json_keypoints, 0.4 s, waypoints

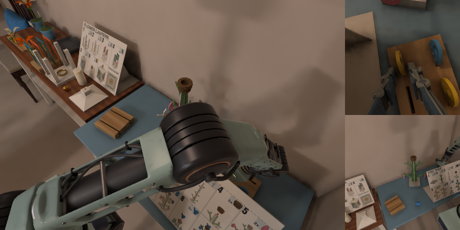R 542 -122 63, -5 45 -89, 99 10 -1, 24. Base. Camera 189 -236 780, 45 47 -76, 73 -68 1
{"arm": {"points": [547.8, -176.3, 170.2, 519.9, -124.4, 63.4, 563.6, -119.9, 63.2]}, "base": [0.0, 0.0, 0.000]}

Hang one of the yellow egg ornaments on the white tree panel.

{"arm": {"points": [547.1, -176.4, 164.7, 520.3, -125.2, 57.3, 564.0, -120.4, 57.7]}, "base": [0.0, -0.2, 0.000]}
